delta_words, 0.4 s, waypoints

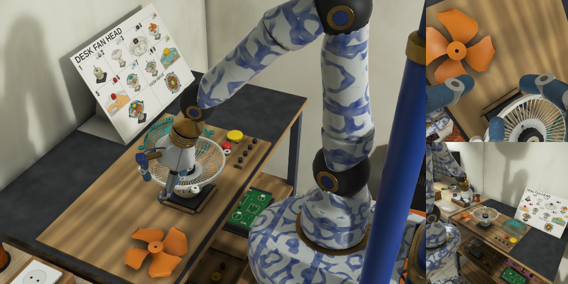R -147 788 870, -38 92 9, -9 -13 99, 53, tips 0 -35 146, 30 17 147, -30 17 147. Base. Camera 960, -2 61 79, 100 4 0

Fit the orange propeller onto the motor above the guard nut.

R left 15 down 66 near 43 tipaway 3 ccw 36 tipright 19 open 1t500501500i500499500m500501500 B500500500
